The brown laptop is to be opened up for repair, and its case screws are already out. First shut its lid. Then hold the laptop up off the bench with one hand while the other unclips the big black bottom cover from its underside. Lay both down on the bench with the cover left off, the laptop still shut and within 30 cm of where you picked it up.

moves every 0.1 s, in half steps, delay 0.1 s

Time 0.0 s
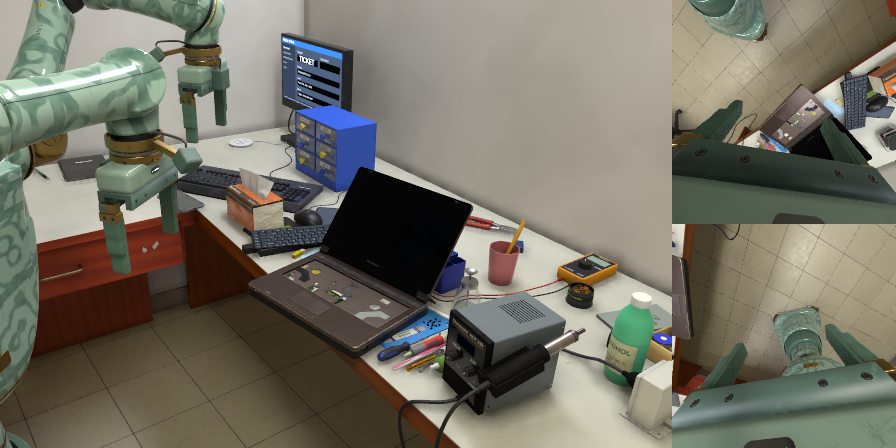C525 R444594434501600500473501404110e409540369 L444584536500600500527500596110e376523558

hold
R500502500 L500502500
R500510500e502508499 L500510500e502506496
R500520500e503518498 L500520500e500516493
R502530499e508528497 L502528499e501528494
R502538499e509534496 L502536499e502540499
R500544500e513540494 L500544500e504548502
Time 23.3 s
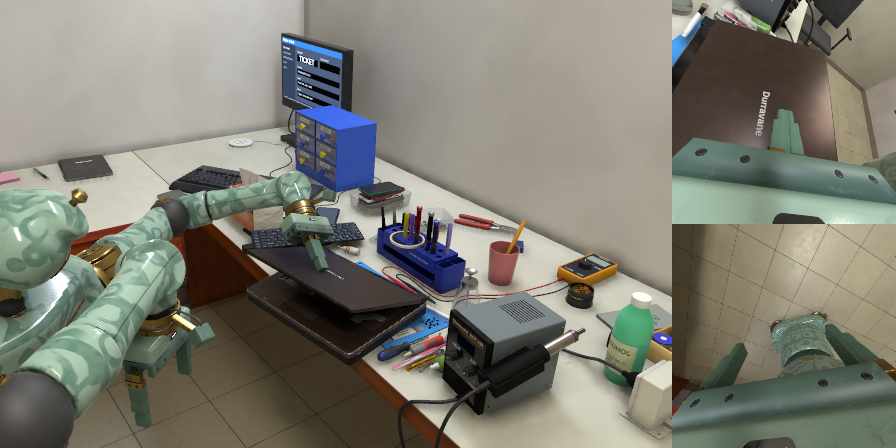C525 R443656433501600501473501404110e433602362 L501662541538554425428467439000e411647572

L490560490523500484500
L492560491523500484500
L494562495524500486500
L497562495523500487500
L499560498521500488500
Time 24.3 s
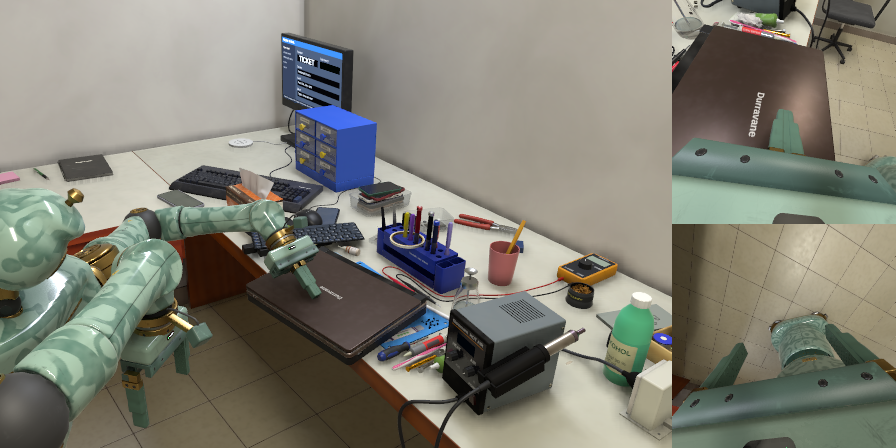C525 R443656433501600501473501404110e433602362 L499675538558558442425510435000e396654572

hold
hold
L503532505507498510500
L502516503
L500492500
R501498502 L495468496500500507500
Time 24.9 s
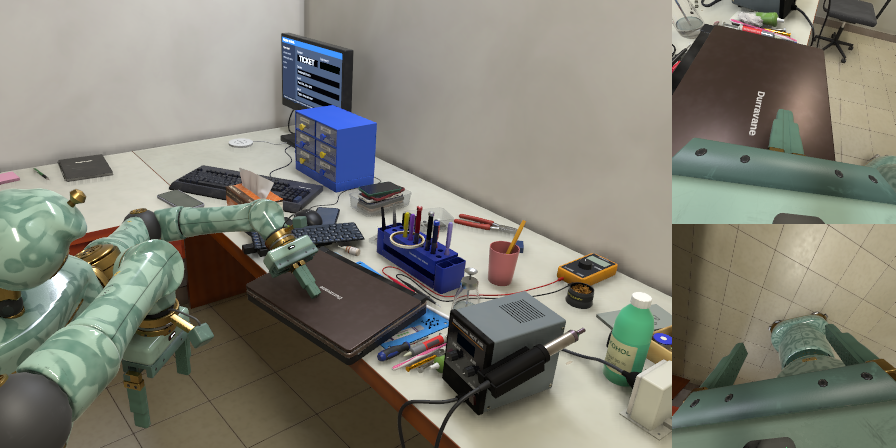C525 R443656433501600501473501404110e433602362 L498675538557559443425509434000e396655572

L484448484489502505500
L475450474478504508540
L468458468470506509540
L466462465465508509540e487506499
L463466465465508512540
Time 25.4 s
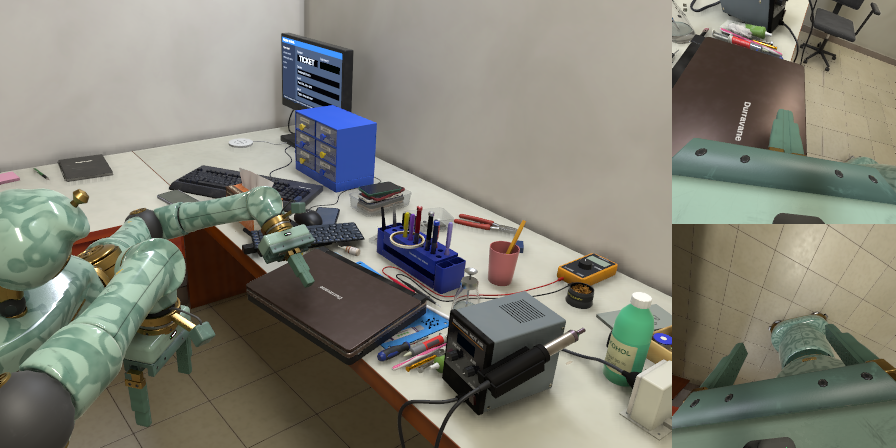C525 R443656433501600500473501404110e433602362 L494665533552554434423495436000e396655572

L463468467464506515540
L463472467465506517540
L463474467465508517540
L464476469467508516540
L466476468467506516538
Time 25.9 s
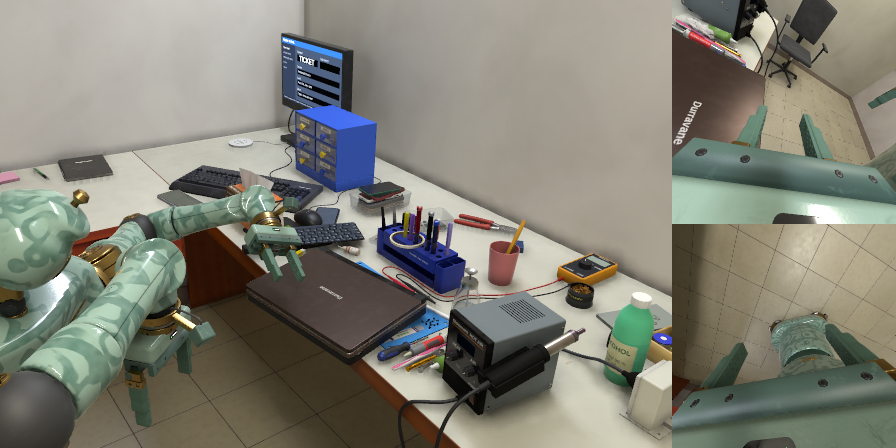C525 R443656434501600500473501404110e433602362 L484657524541536416422466448047e392658571

L465478471468506517500
L466478472468508517500
L467478474465508517500
L470478474465506517500
L470478477467506516500
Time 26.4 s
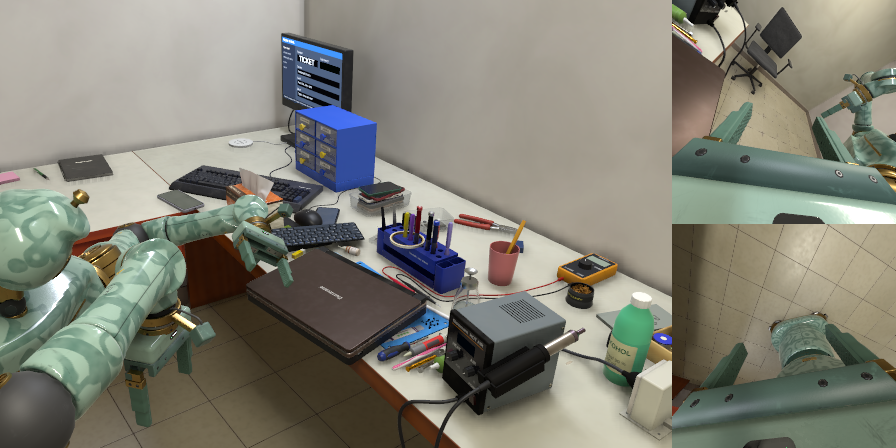C525 R444656434501600500473501404110e433602362 L475651517531514406427440467085e388663569

L470478477467508516500e482518491
L472480480467508516500e480512492
L474480479468506517500e482520488
L475480481468506517500e481524486
L474478484467508516500e484522487
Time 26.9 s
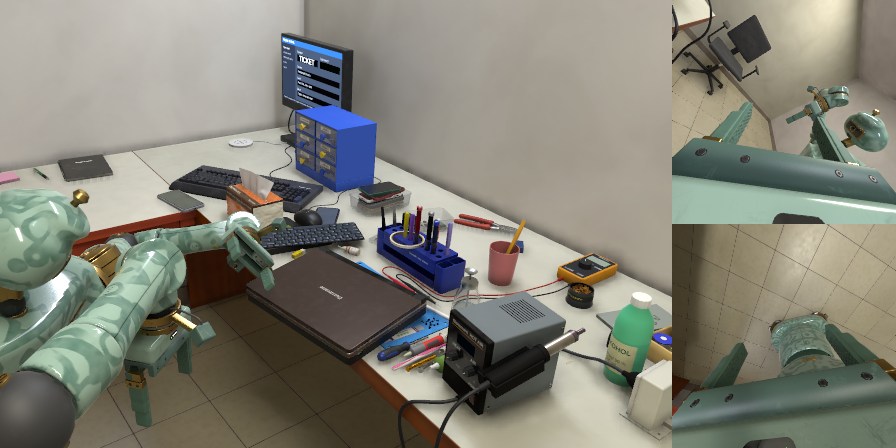C525 R444656434501600500473501404110e433602362 L467645511525489404437423493085e383668567

L476480487467508516500
L478482489467508516500
L479482490469508514500
L482484491471508515500
L488488494478504510500
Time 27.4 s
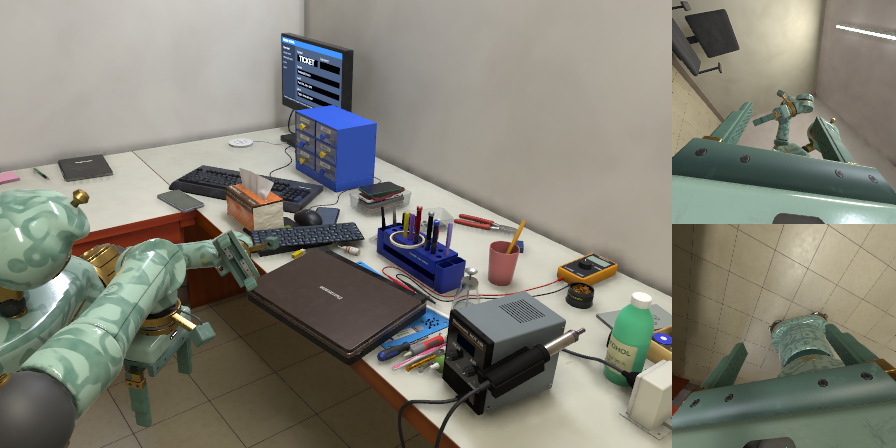C525 R444656434501600500473501404110e433602362 L461640507521463409450416522085e378675563

L492492496486504505500
L494496499494502502500
L497498499
hold
hold
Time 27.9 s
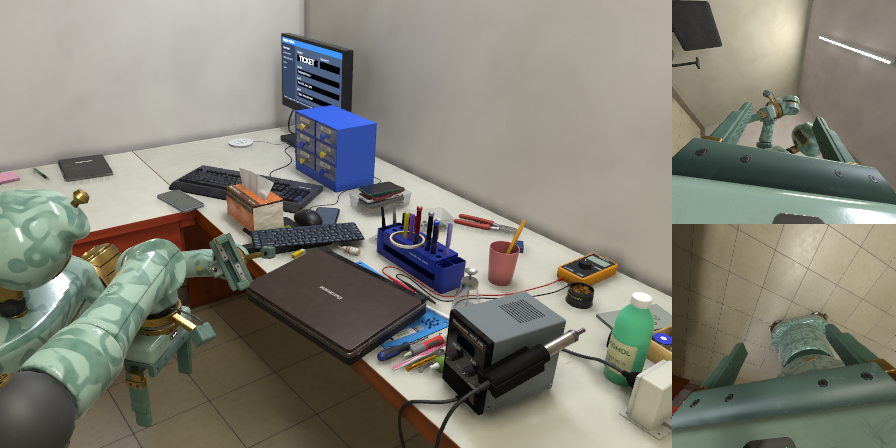C525 R444656434501600500473501404110e433602362 L459639506521454414455417533085e377677561

hold
R497492499e494488502 L497492499e499504496
R496478501e487474502 L496478501e502506492
R496464501499500498500e481460504 L494464502e503500491
R497454502e479454505 L496456501e505490494
R498444501e475448505 L497446499499500498500e509484496
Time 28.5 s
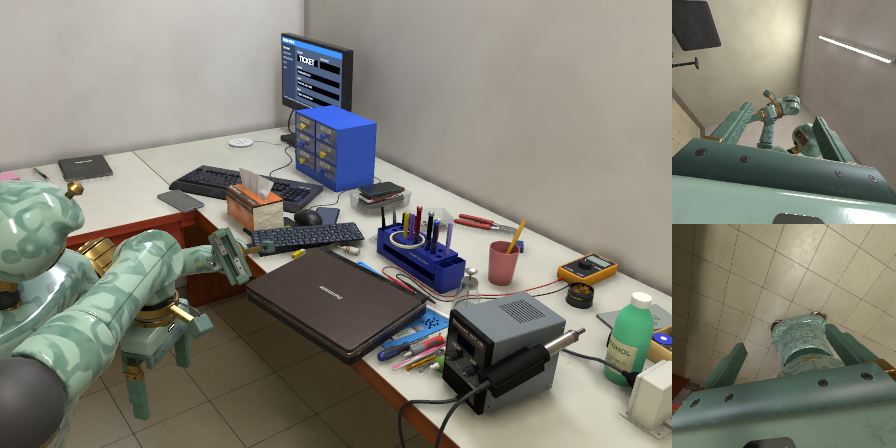C525 R443652434501600500473500404110e430597362 L459634507521454414455417533085e377678559

R497448499e476450504 L498448501e509478499
R499452498e478452503 L498452501e506474501
R500460500501500497500e481458504 L498460501e503472501
R500462500e482460503 L500462500e503472501
R500460500500500500500e482458505 L499458498e503470501
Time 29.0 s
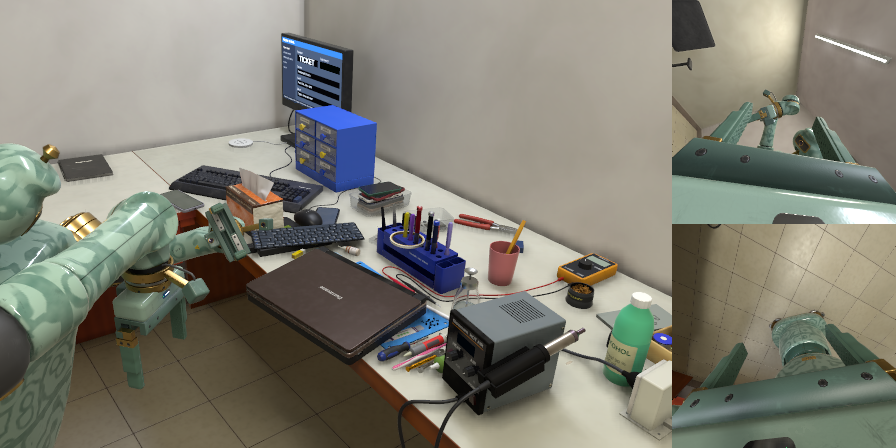C525 R443638434502600500473500404110e424584364 L458621507520453414454418534085e379672559

R497460499e482458505 L499458498e503470501
R500460500e483460504 L500462500e503468501
R500458500e483458504 L500460500e503466501
R500458500e482456505 L500456500e503464501
R500458500e483458504 L500458500e504464499
